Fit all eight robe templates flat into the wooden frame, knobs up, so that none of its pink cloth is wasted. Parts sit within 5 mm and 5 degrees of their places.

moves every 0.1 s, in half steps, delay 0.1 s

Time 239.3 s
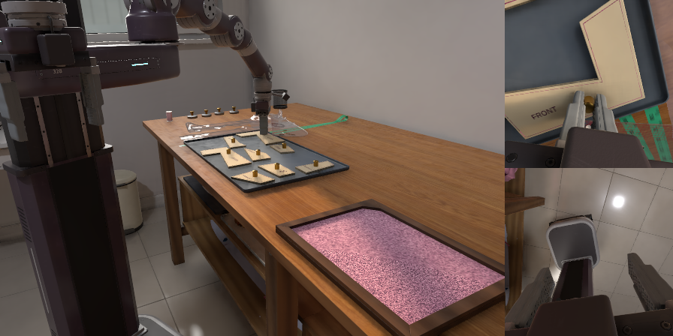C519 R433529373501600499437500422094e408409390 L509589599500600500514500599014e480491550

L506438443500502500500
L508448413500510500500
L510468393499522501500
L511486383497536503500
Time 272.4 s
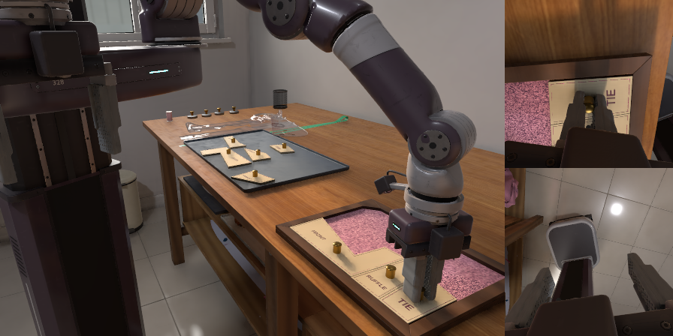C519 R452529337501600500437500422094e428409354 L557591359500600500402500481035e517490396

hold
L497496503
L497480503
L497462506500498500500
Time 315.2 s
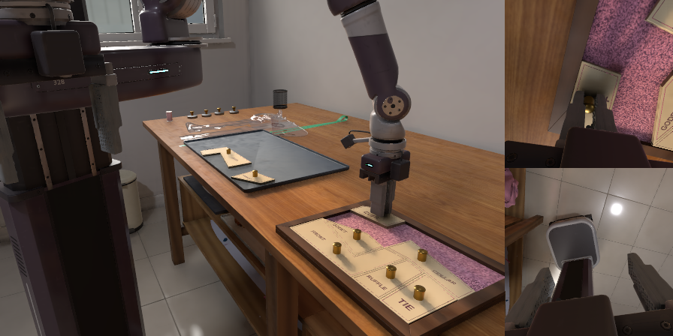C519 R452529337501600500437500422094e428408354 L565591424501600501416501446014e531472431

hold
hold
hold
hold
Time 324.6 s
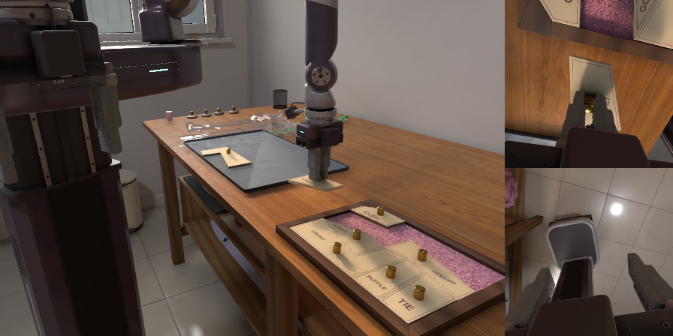C519 R452529337501600500437500422094e428408354 L538579440499600501411500454013e527452439

L551506408
L547512413497504500500
L536524433
L525534455
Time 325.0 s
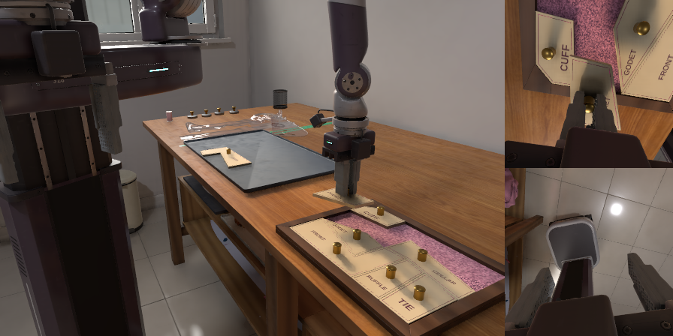C519 R452529337501600500437500422094e428408354 L549581422499600501410500457013e529458427

L512532478
L504522493
L497512500
hold
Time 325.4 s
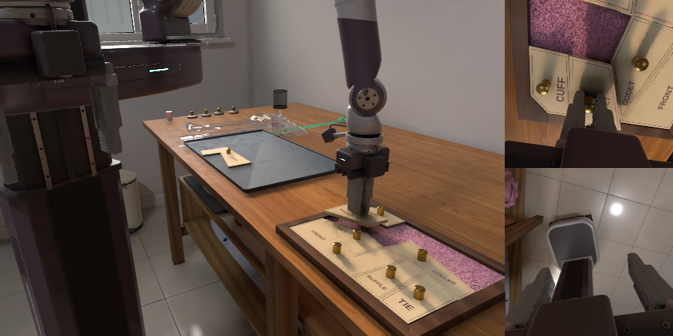C519 R452529337501600500437500422094e428408354 L551587419499600500410500457013e530463425

hold
hold
hold
hold
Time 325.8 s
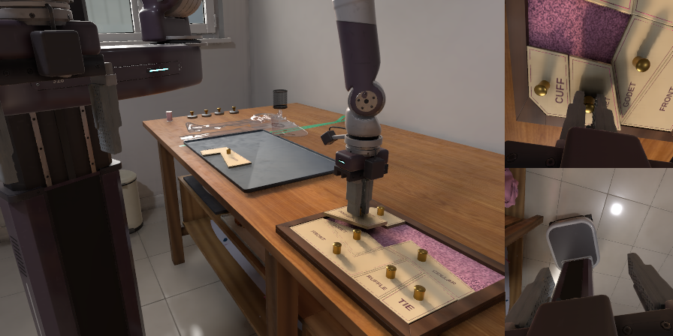C519 R452529337501600500437500422094e428408354 L551588419500600500410500457013e530463425

hold
hold
hold
hold
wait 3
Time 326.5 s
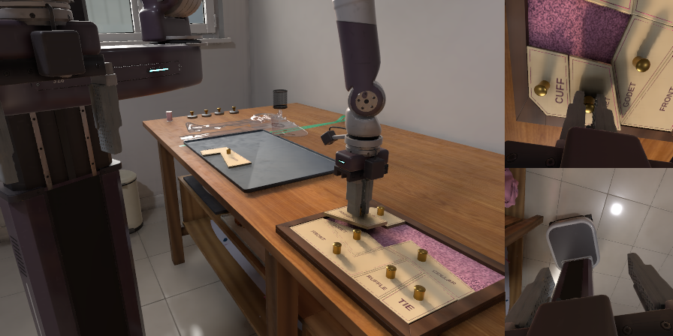C519 R452529337501600500437500422094e428408354 L551588419500600500410500457013e530463425

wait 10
L499500501501500499500
L499504501
L497508500
L497508500
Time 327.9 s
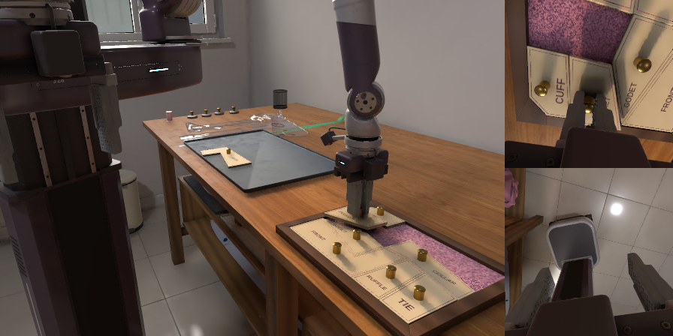C519 R452529337501600500437500422094e428408354 L551588419500600501410500457013e530464425

L499506501
L500504506500498500500
L499502507
L499502504
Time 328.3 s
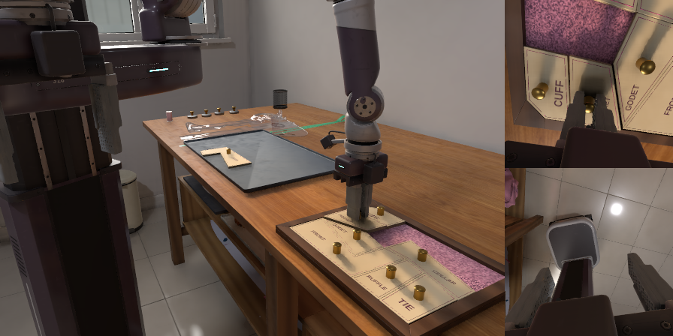C519 R452529337501600500437500422094e428408354 L551590419500600501410500457013e531466426

L499502501
hold
hold
hold
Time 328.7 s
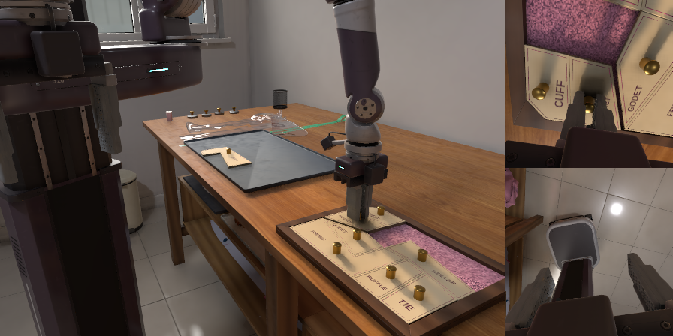C519 R452529337501600500437500422094e428408354 L551591419500600501410500457013e531466426

hold
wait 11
L497500500500500500522
hold
hold
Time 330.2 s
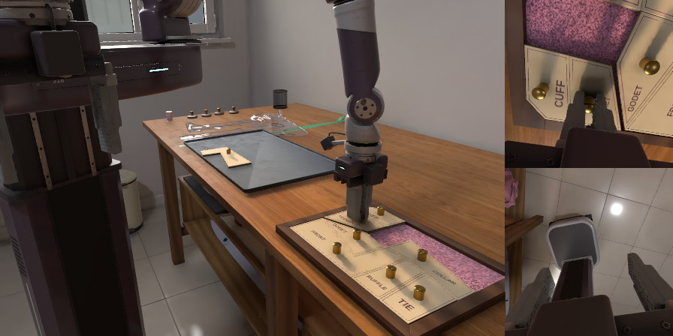C519 R452529337501600500437500422094e428408354 L551591419500600501410500457035e531467426

L499496501
L499494501
L497480500
L496464504
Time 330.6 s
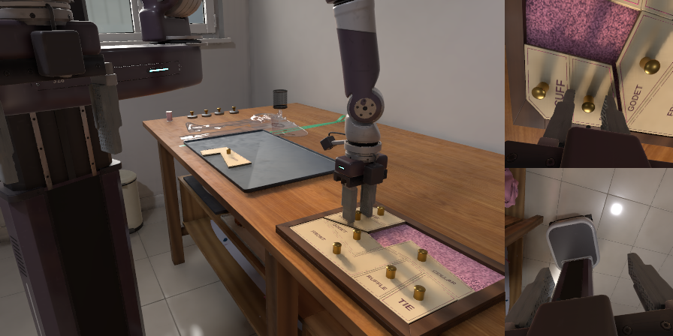C519 R452529337501600500437500422094e428408354 L551590420500600501410500457035e531465426

L487452529500494500500
L476450556500486500500
L466462582500478500500
L458480600500472500500
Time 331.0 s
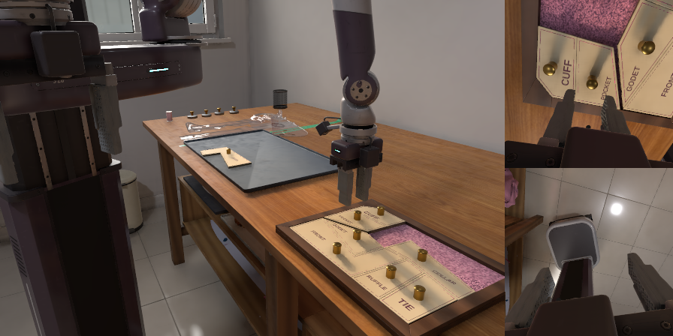C519 R452529337501600500437500422094e428408354 L548581427500600500413500451035e529455433

L456492608501468501500
L456498608501468501500
L453500606501468501500
L452498607500468500500
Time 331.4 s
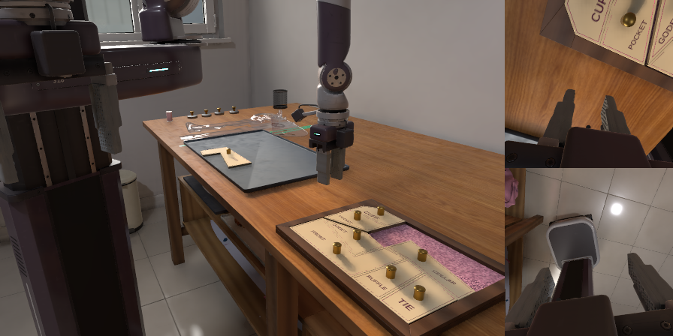C519 R452529337501600500437500422094e428408354 L538580451500600500428500431035e528453451

L453498606500468500500
L450498606501468501500
L450498606503468500500
L447496603503468500500
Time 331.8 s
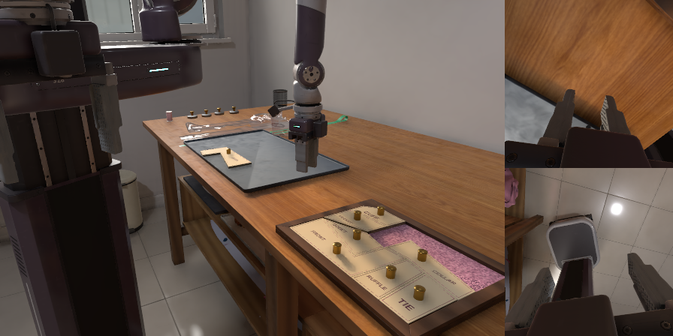C519 R452529338501600500437500422094e428408354 L529580470500600500443500418035e519453470

L444496603501468501500
L443496602501468501500
L441498601501468501500
L439498601501468501500
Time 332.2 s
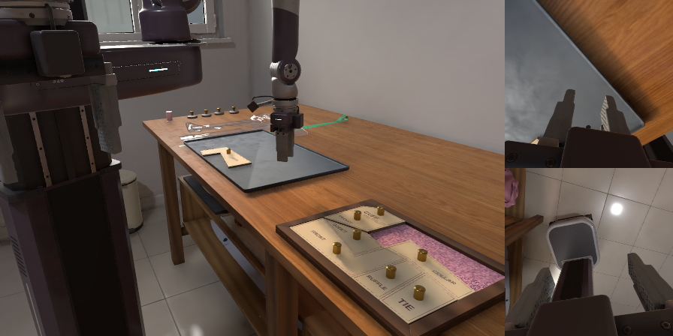C519 R452529338501600500437500422094e428408354 L515580493500600500465500406035e509452488

L436498601501468501500
L434496600503468500500
L433496598503468500500
L433496595501468501500
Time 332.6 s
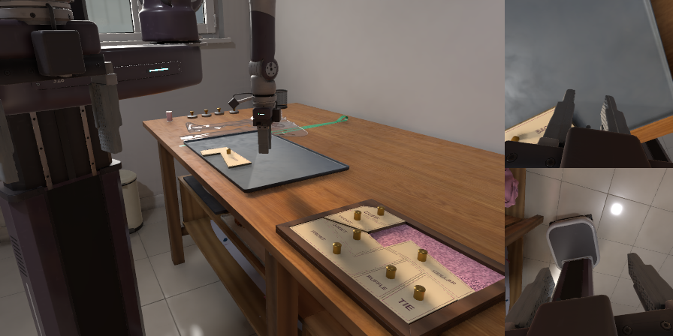C519 R452529338501600500437500422094e428408354 L503580510500600500484500401035e497452505

L435496592501470501500
L436496588500470500500
L435500587500470500500
L432504584501470499500
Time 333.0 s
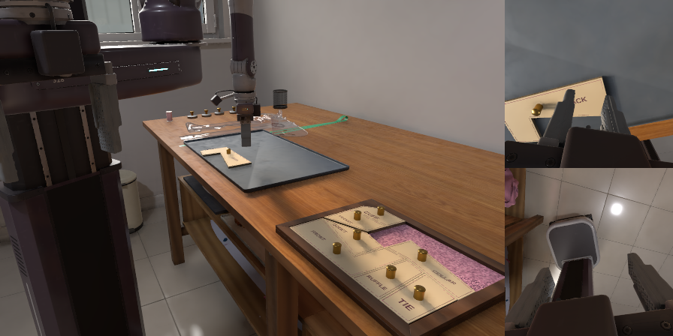C519 R452529338501600500437500422094e428408354 L488580530500600499509499400035e483453517

L437510573503470500500
L449516559501468501500
L468520538501474501500
L483520519501482501500
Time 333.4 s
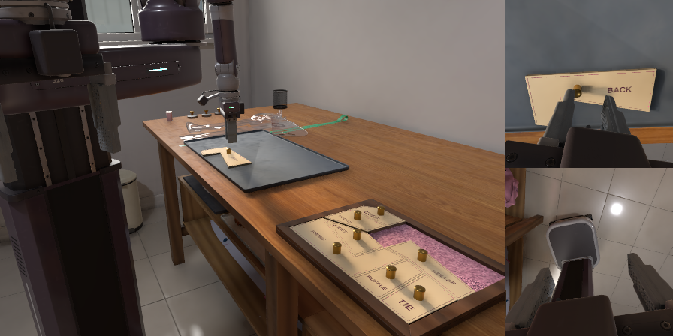C519 R452529338501600500437500422094e428408354 L478582542500600499528499404035e474459521

L493514507501490501500
hold
hold
hold
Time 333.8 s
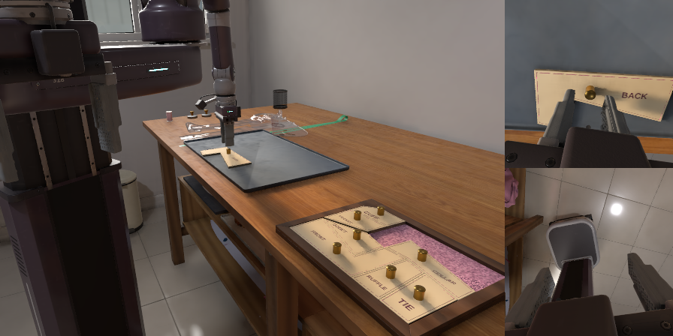C519 R452529338501600499437500422094e428408354 L477585543500600500533500406035e473461522

Le499498513
hold
L500498497
hold
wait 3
